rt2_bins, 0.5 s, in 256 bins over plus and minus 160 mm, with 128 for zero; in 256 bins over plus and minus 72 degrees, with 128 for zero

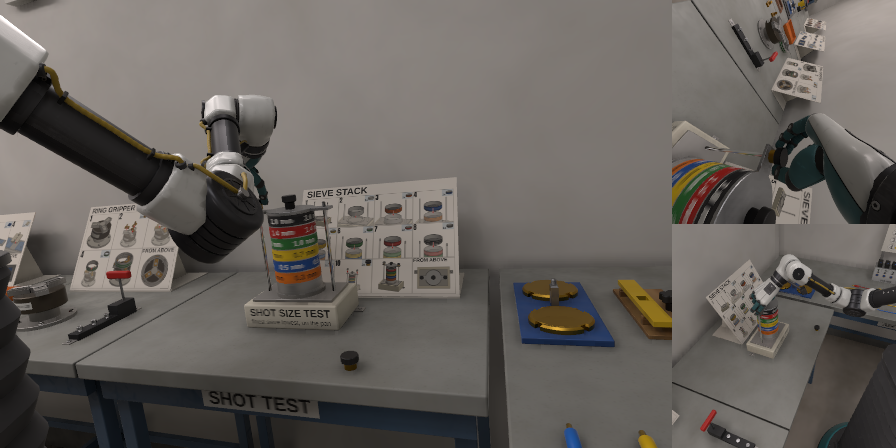R 569 -393 275, 47 -29 -83, 52 85 0, 22, tips 14 28 124, 25 65 126, 5 65 125, -10 41 56, -22 42 51. Base. Camera -422 -513 367, 98 -5 -17, -7 -99 -11

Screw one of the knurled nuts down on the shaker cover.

0 130 129 128 128 128 54 236 129 132 126 128 127 128 128 127 128 128 129 128 128 128 128 128 128 128
